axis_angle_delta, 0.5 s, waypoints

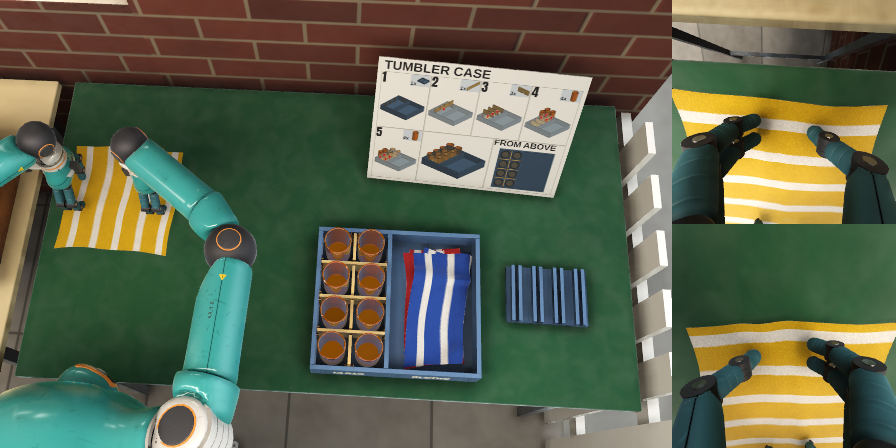R 601 -60 26, -1 0 -100, -100 5 1, 50, tips 0 -34 146, 12 33 147, -12 33 147. L 610 123 24, -2 1 -100, 100 -5 -2, 50, tips 0 34 146, 12 -33 147, -12 -33 147. Base. Camera 17 -471 1461, 34 1 -94, 1 -100 -1

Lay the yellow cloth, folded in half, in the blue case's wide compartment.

right position: 0.1 -0.1 -0.4; rotation: -0.35 -0.91 -0.22 0.1; gripper: 5.0; thumb: 0.0 -0.1 0.0; index: 0.0 0.0 0.0; middle: 0.0 0.0 0.0
left position: 0.1 0.0 -0.3; rotation: 0.18 -0.96 0.23 0.2; thumb: 0.0 0.0 0.0; index: 0.0 0.0 0.0; middle: 0.0 0.0 0.0
base: 0.0 0.0 0.0
